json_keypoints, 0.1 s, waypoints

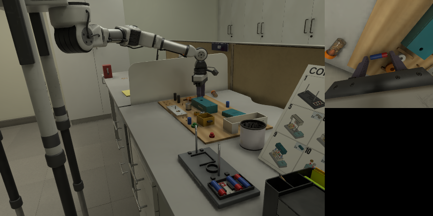R 823 178 32, 0 0 -100, -70 -71 -1, 60. Base. Camera 263 -887 382, 28 90 -32, 94 -32 -7
{"arm": {"points": [822.4, 177.1, 151.9, 850.8, 206.3, 32.2, 794.6, 149.0, 31.7]}, "base": [0.0, 0.0, 0.000]}

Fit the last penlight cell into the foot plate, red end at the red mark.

{"arm": {"points": [822.9, 178.4, 152.7, 845.6, 201.2, 32.6, 799.7, 155.2, 32.8]}, "base": [0.3, -0.3, 0.000]}
